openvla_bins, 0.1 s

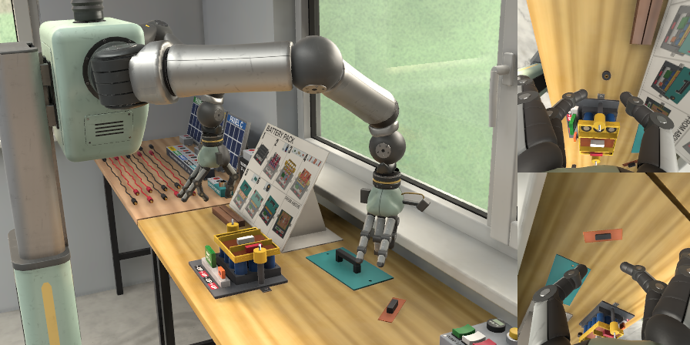R 282 167 1464, 4 96 29, -48 28 -83, 49, tips 0 -34 145, 23 102 129, 0 33 146, -23 103 129. L -120 61 1878, 5 95 29, 92 -16 36, 49, tips 0 34 145, 23 -100 131, 0 -32 147, -23 -102 129. Base. Camera 754, -4 -95 -29

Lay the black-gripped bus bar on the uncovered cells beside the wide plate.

130 130 127 128 128 128 99 128 128 128 128 128 128 128 128 128 128 128 128 130 128 127 128 128 128 99 128 128 128 128 128 128 128 128 128 128 128 128 132 125 128
